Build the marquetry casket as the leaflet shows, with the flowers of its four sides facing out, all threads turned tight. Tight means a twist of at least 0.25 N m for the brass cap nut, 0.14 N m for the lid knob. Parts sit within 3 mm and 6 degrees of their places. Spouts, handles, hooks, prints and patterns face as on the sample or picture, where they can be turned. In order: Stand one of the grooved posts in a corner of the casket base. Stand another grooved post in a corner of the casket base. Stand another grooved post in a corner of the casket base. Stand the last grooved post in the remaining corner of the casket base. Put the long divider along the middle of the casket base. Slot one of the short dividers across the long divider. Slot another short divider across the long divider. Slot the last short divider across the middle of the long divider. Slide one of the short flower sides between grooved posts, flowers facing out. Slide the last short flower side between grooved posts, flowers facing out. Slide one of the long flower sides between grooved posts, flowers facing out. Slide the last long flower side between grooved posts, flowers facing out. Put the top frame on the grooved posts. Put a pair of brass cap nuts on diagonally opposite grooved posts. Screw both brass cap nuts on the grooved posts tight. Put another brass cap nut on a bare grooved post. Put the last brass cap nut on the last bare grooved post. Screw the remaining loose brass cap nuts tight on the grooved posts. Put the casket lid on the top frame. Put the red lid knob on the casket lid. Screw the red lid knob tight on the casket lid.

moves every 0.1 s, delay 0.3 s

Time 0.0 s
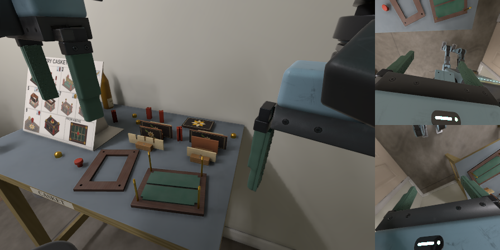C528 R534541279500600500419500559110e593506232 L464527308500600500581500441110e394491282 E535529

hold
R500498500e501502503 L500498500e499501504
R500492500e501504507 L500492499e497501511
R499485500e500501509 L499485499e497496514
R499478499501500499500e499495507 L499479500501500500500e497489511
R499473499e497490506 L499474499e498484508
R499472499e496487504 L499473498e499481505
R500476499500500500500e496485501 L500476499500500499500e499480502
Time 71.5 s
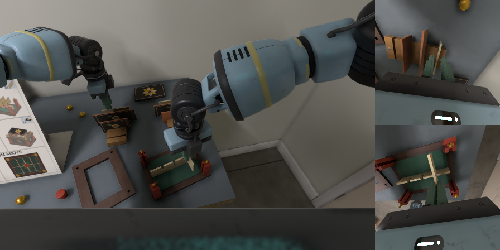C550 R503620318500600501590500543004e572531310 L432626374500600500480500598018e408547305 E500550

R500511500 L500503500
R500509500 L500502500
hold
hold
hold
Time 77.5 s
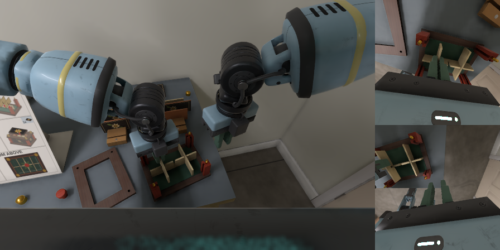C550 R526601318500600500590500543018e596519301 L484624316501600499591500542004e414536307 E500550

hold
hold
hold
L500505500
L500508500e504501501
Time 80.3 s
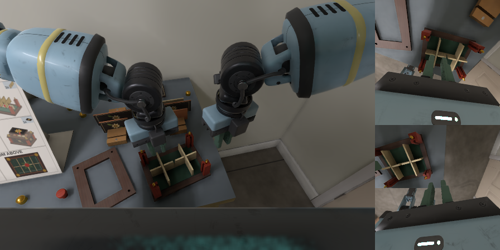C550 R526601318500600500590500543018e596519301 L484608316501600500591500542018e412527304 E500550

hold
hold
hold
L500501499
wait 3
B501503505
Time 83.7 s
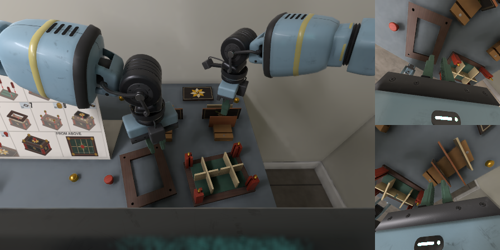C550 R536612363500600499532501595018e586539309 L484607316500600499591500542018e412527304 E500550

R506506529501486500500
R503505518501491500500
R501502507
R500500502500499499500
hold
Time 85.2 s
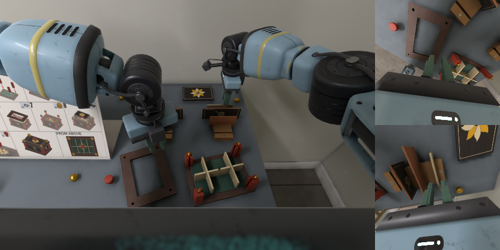C550 R540625381500600501500499600018e569555311 L484607316501600499591500542018e412527304 E500550

hold
hold
R500500500500500500482
hold
hold
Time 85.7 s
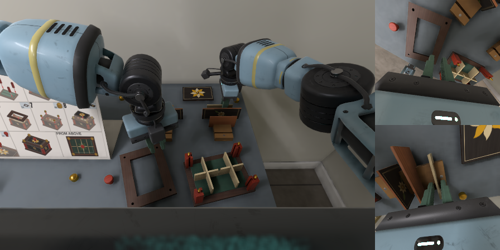C550 R540631381500600501500499600018e568557311 L484607316501600499591500542018e412527304 E500550

hold
hold
hold
R500494500 L499490522500485500509
R500489500 L498482545500469500500
R500485500 L498484556500463500500
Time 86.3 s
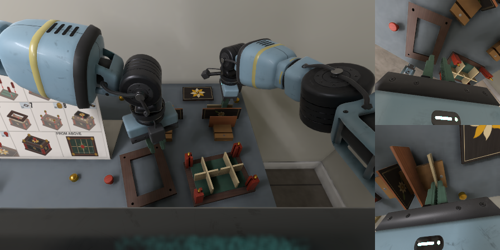C550 R540631381500600501500499600004e568557311 L484607316501600499591500542018e412527304 E500550

R501485499 L497494556500463500500
R500480496499503500500 L497506553501463500500e519506508
R498474491499506500500 L497517550501463501500
R497467481500513500500 L498529544501463501500
R496464470500519500500 L498536537501466500500
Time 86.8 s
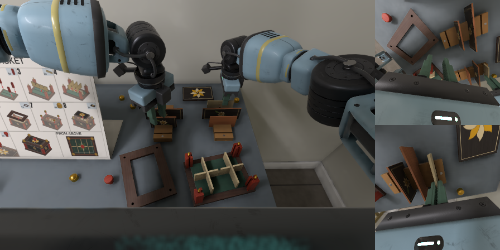C550 R540623380500600500502500600004e572551311 L483603343501600499548500588027e418527306 E500550

R494465460499524500500e534462491 L499526523501478500500
R492468453499527500500 L500511508501491500500
R491476447499529500500
R490485442499530501500
R489494440499530501500 L500501500
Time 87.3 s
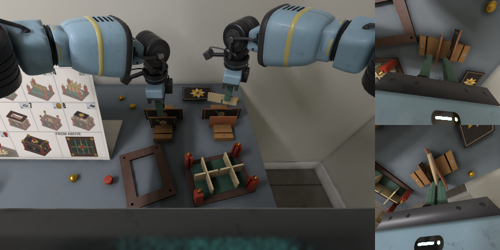C550 R537605363500600501537499593004e588533307 L483615358500600499501501600027e427537310 E500550

R489499439499530500500
R489504438499529500500e508482491
R489506439499529500500
R490511442499528500500
R492517448499526500500
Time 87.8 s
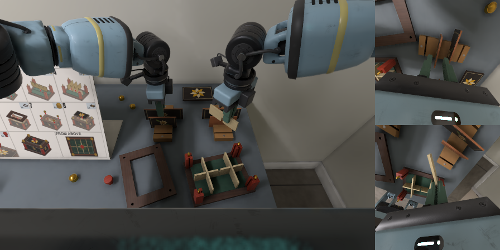C550 R531601332500600501580500560004e598522301 L483615358500600500502500600027e427537310 E500550

R493522460499520500500
R495524473499513500500
R497523486499507500500
R499520495500503501500e494507504
R500513499e496504502
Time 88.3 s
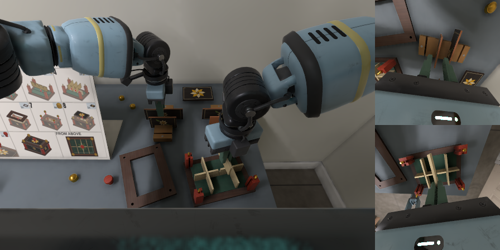C550 R527611307500600500597500523004e596521302 L483615358500600500502500600027e427537310 E500550

R500504500500500500500e499502501
hold
hold
hold
hold
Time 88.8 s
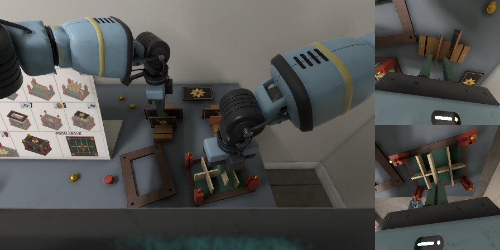C550 R527616306500600500598500521004e594523303 L483615358500600500502500600027e427537310 E500550

R501506501500499500500 L500511500
R502512502501499500500 L500521500500499500500
R502515502501499500500 L500524500
R501514501 L500518501
R500514499 L500512501
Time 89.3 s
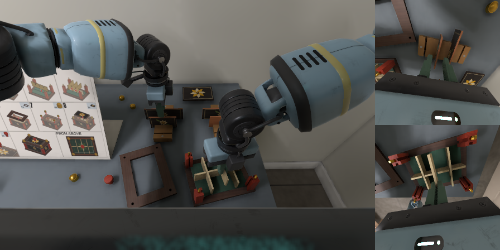C550 R527619307500600500598500522004e594525304 L483620358500600500501500600027e427539310 E500550

R500514499 L500507500500500501473
R500512500
R500511500
R500508499
hold
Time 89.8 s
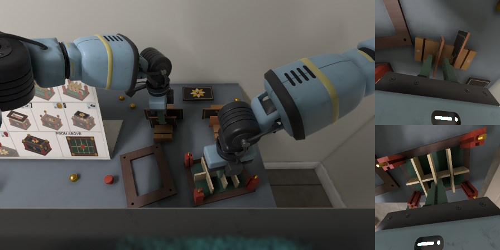C550 R528625307500600501598500522004e593529305 L483625358500600500501500600013e429543311 E500550

hold
R500502500
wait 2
R500506500 L500494500
R500510500 L500488500
R500509500 L500485500
L500485500
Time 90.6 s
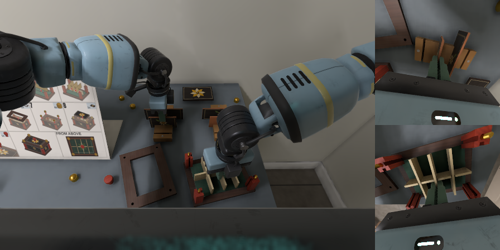C550 R527627307500600501598500522004e593530306 L483625358499600500501500600004e428542311 E500550

L500482500
L500479501
L500485501
hold
hold
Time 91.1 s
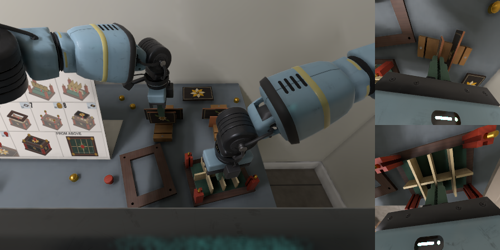C550 R527628307500600501597500522004e592531306 L483616358499600500501500600004e427537310 E500550

hold
hold
hold
L501499501
hold
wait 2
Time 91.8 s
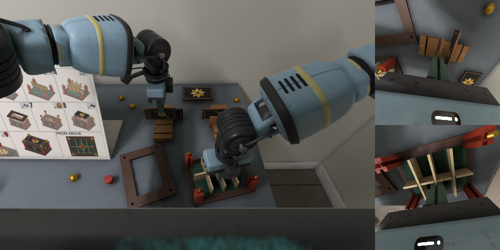C550 R527628307500600501597500522004e592531306 L483614359499600500501500600004e427536310 E500550

R501503500
R501501500500500500514
R501500500
hold
hold
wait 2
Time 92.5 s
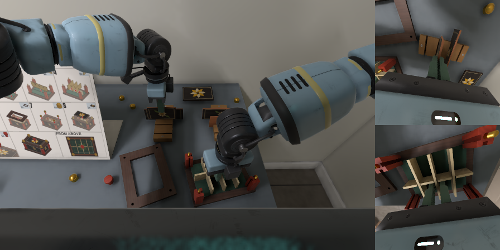C550 R528628307500600501597500522018e593531306 L483613358499600500501500600004e427536310 E500550

R500499500
R500491500e500492498
R500482500e503485495 L501497497500502499500
R501472499e507481492 L507480485500514499500
R505465499e513478489 L514463471500527500500
R518465499e525479483 L519461461500533501500e494471493
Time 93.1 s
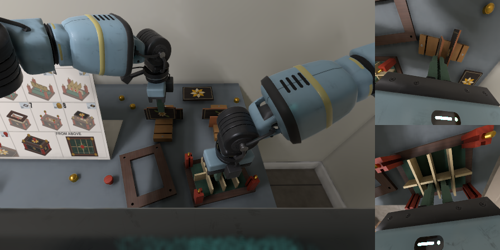C550 R528625307500600501597500522018e593528305 L483613358499600500501500600004e427536310 E500550

R532469499499500500500e537483477 L521468457499534501500e497476494
R542472500 L524479453499535500500e500483496
R545476500 L525491449499535500500
R534482500 L526498446499534500500
R519490500 L527504445499534500500
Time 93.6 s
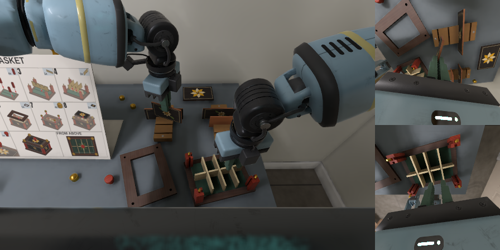C550 R537608307500600501597500522018e609518294 L492597341500600501551499586004e424523307 E500550

R507497500 L526512447499533500500
L524517452499531500500e523504504
L517519466499523500500
L509517481500513500500
L503511492
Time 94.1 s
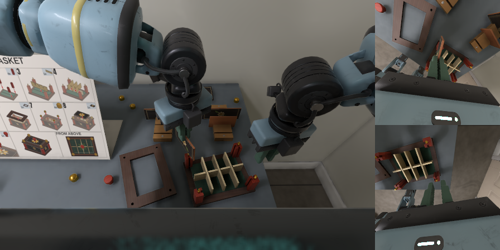C550 R550601307500600500597500522018e619517286 L505598312500600500592500539004e432523308 E500550

L500504498500501500500
hold
hold
L501505501
L500510501
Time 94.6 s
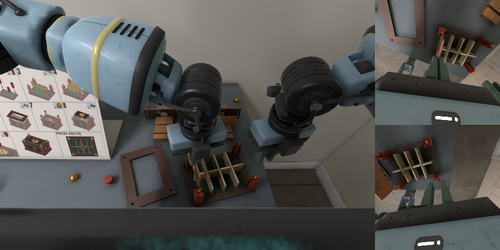C550 R550601307500600500598500522018e619517286 L509604304500600500598500522004e435525309 E500550

L500512501
L500511500
L500509500
L500507500
L500505501
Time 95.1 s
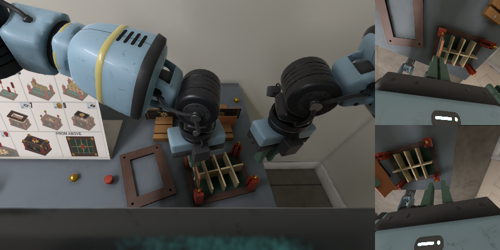C550 R550601307500600500598500522018e619517286 L509608304500600500598500522004e436528309 E500550

L500504500
hold
L500501500
hold
hold
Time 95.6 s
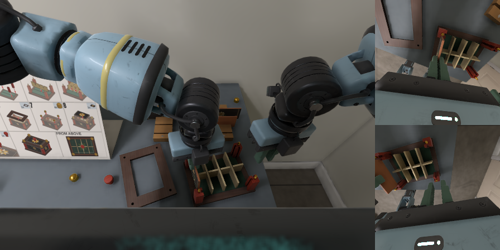C550 R550601307500600500598500522018e619517286 L509611304500600500598500522004e436529310 E500550

L500513500
L500525500
L500528500
L500523500
L500517500
L500510500
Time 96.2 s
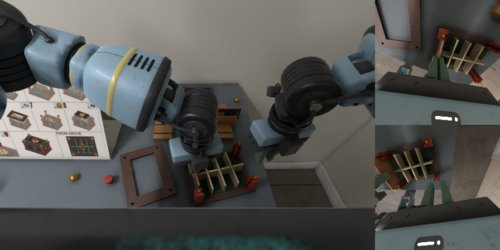C550 R550602307500600500598500522018e619517286 L509620304500600500597500522004e437534311 E500550

L500504500
hold
hold
hold
R495505522500484500509 L499501500
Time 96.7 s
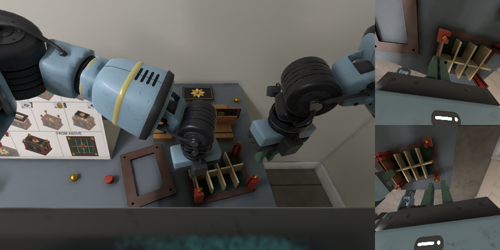C550 R550602307500600500598500522018e619517286 L509624304500600500598500522004e438537311 E500550

R490510544500469500500 L499500500500500500514
R487513553500463500500e476513524
R486512553500463500500e474513523 L500499501
R486512552500462501500e474517522
R486512552501462501500e473519521 L500497500
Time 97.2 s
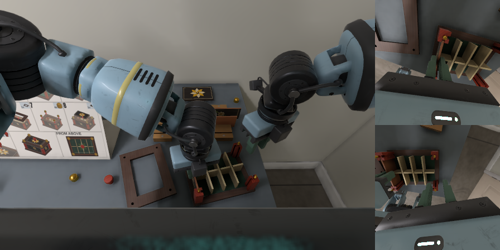C550 R546605321500600500583500555027e612521293 L509624304500600500598500522018e438537311 E500550

R486514552501462500500e471521520 L500491500
R486513552501463500500e468523519 L500483500
R487512549501465501500e468522517 L500477500
R489511542501470501500 L500478499
R493507525501482500500 L500486499
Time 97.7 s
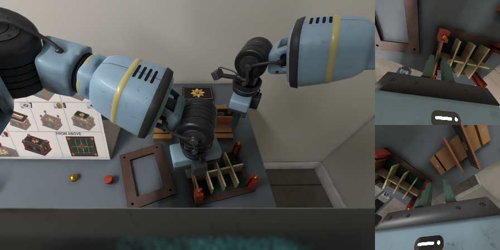C550 R539612349500600499529501596027e597532304 L509620304500600500598500522018e437535311 E500550

R498501510501493500500
hold
hold
hold
L500500500
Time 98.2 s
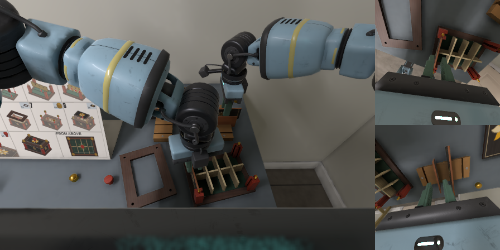C550 R536614361500600500500500600027e589537308 L509613304500600500598500522018e436531310 E500550

R499506500
R499516500
R499522500
R499521500
R500515500500501499473
R500509500
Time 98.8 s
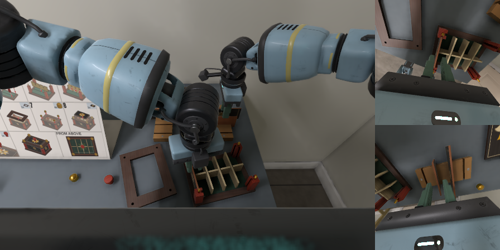C550 R536620361500600500500500600027e588541309 L509613304500600500598500522018e436531310 E500550

hold
hold
hold
hold
R500495500
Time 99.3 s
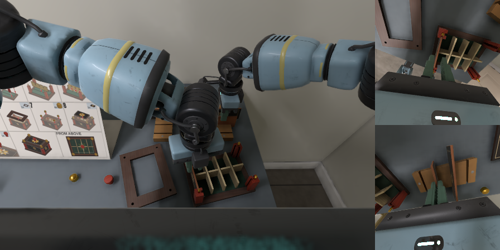C550 R536624361501600500501500600003e587543309 L509613304500600500598500522018e436531310 E500550

R500489500
R500485500
R501484499 L498499504500498500509
R501479497500503500500 L491492523500486500500e490493498
R501473494500508500500 L482485544500474500500e482490496
R502466487500517500500 L477484554500468500500
R504461480500525500500 L476489555500467500500
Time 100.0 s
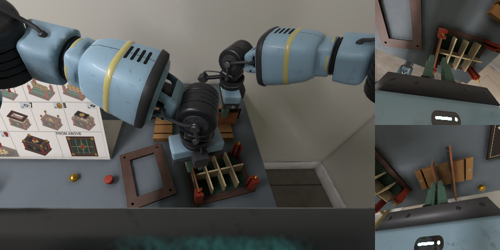C550 R536618360500600500501500600003e588538308 L508613306500600500597500525026e435530310 E500550

R507463471500532500500 L477495556500467500500
R509469464499535500500e523469483 L477498557501467500500
R510480457499537500500 L476502557501467500500
R511490452499538500500 L477506556501467500500
R511499449499538500500 L478512555501467500500
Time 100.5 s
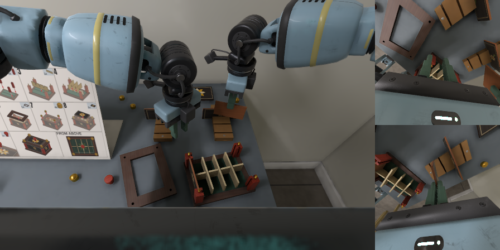C550 R538599350500600501542499591003e598524302 L496607336500600499565501576027e427530309 E500550

R511507448499537500500 L479516551501469500500
R511516453499534500500e516493486 L484515539501476500500
R509520461499529500500 L490511525501485500500
R505517476500518500500 L497506511501493500500
R502511490500508500500 L499503503
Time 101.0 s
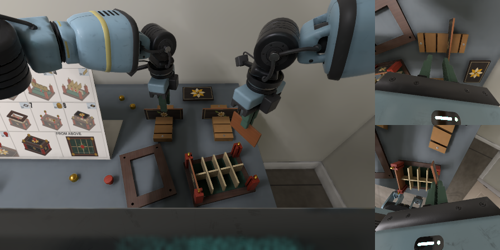C550 R544597323500600500590500543003e611516292 L484613364500600500511500599027e432540311 E500550

R500505498
hold
L501500500
hold
hold
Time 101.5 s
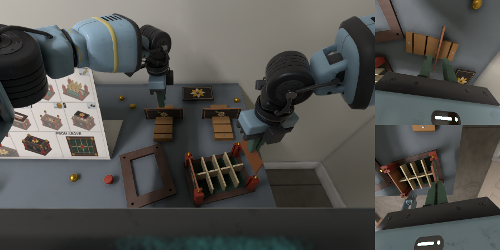C550 R546604315500600500598500521003e612517291 L483615369500600500501500600027e434541311 E500550

hold
R500505501 L500510500
R500511502500499500500 L500520500500499500500
R500512502 L500524500
R500510501 L500520500
R501508500 L500513500
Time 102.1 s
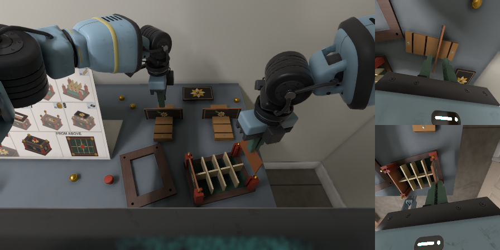C550 R546605315500600500598500522003e612518292 L483618369500600500502500600027e435544312 E500550

R501507500 L499507500500500500474
R500505500
R500504500
R500503500
hold
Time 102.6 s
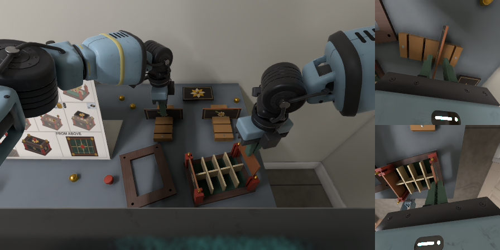C550 R546610316500600500597500522003e611520293 L483625369500600500501500600014e436548312 E500550

hold
hold
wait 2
R500512500e502514504 L500494500
R500524500e502523507 L500488500e501490500
R500528500 L501486500
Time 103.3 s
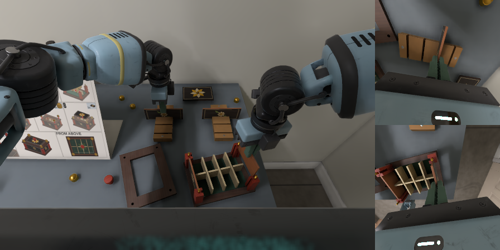C550 R546611316500600500597500522003e611521293 L483625369500600500501500600004e436548312 E500550

R500523501 L501484500
R500517500 L500482499
R500510499 L500479500
L500485500
R500503499
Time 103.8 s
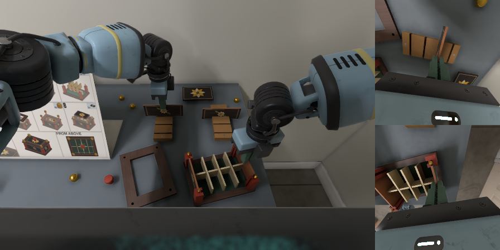C550 R546622316500600500597500522003e611530297 L483619369500600500501500600004e435542312 E500550

hold
hold
R500503500499500501514
hold
hold
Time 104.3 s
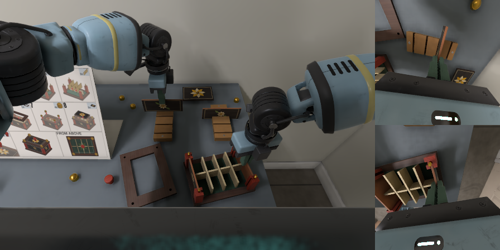C550 R546623316500600500597500522003e610530297 L483614369500600500501500600004e435540311 E500550

hold
hold
hold
R500498500 L502498497
R500491500 L511484484500498500500
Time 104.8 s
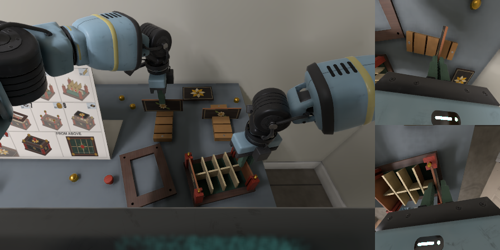C550 R546624316500600499597501522017e611531297 L483614369500600500501500600004e434540311 E500550

R501482501 L522468469500496500500
R507474505 L527462460500496500500
R515471513 L528467456499496500500
R526472526e515488485 L530476455499496500500
R535476537 L532484454499496500500e508478495
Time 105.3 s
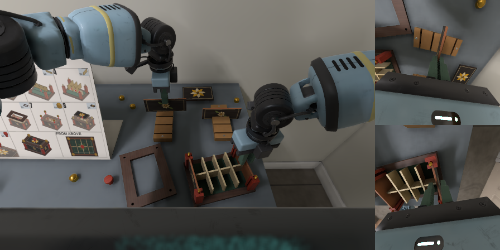C550 R546619317499600499597501522017e613527295 L489605360500600501497499600004e432531310 E500550

R540478541501500499500 L534493451499496500500e513481496
R539479539 L534497449500495500500
R527486526 L535501448500495500500
R513492513500500500500 L535501449500496500500
R504497505 L534505449500496500500
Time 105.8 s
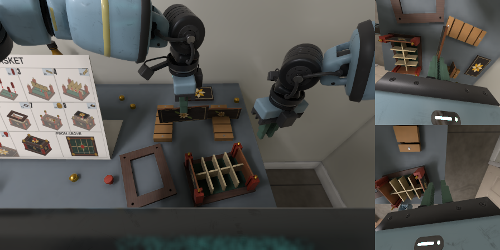C550 R563604333500600500597500522017e621524287 L506595334500600500489500599004e437519307 E500550

L534509450500496500500
L533513452500496499500
L531515455500496499500e535499493
L520516469499497500500e527500494
R500500500 L510514485e515504498
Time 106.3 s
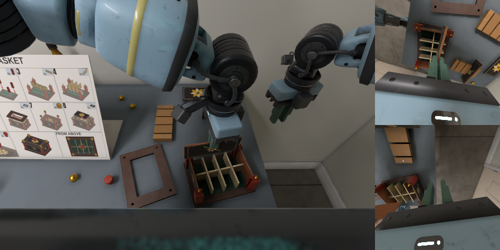C550 R568601338500600500597500522017e622524286 L524598306499600501482499598004e453516305 E500550

L503509496
hold
hold
hold
hold
